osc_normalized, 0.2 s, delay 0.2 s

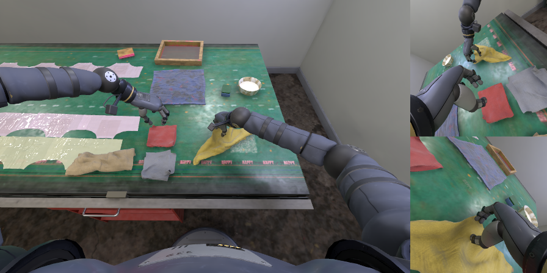R 600 -72 868, 0 -1 -100, 93 37 0, 36, tips 15 21 125, 24 72 126, 7 73 126, -10 40 66, -22 39 59. L 549 192 993, 0 0 -100, -17 98 0, 32, tips 15 -23 124, 24 -70 125, 6 -70 125, -10 -40 66, -21 -39 60. Base. Head 0 55. Camera 122 0 1499, 57 0 -82, 0 -100 0

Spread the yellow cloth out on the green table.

[0.005, 0.002, -0.016, 0.000, 0.000, 0.000, 0.24, 0.000, 0.000, 0.000, 0.000, 0.000, 0.000, 0.000, 0.000, 0.000, 0.000, 0.000, 0.000, 0.000, 0.000, 0.000, 0.000, 0.000, 0.000, 0.000, 0.000, 0.000, 0.33, 0.000, 0.000, 0.000, 0.000, 0.000, 0.000, 0.000, 0.000, 0.000, 0.000, 0.000, 0.000, 0.000, 0.000, 0.000, 0.000, 0.000, 0.000, 0.000, 0.000]
